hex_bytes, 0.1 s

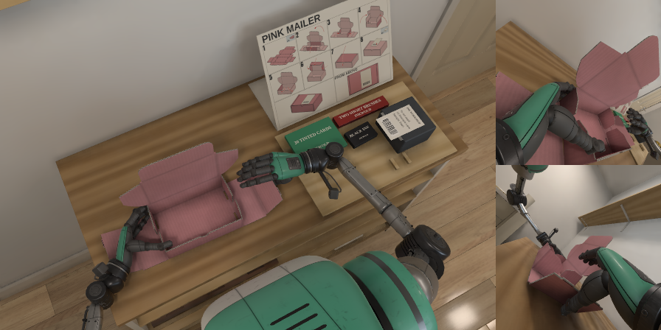R 33 1140 508, -79 59 -14, -55 -79 -26, 96, tips 15 -12 123, 21 106 124, 4 106 125, -12 107 122, -28 104 102. L -215 1152 398, 89 10 45, 46 -7 -88, 96, tips 31 18 119, 22 -114 120, 4 -113 122, -13 -114 117, -26 -104 102. Base. Camera 2004, 1 90 44, 100 -1 0

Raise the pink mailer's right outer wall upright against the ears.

7F787C7D67C080080E000800800800800800800800800800800800800800800800800800800800800800000800800800800800800800800800800800800800800800800800800
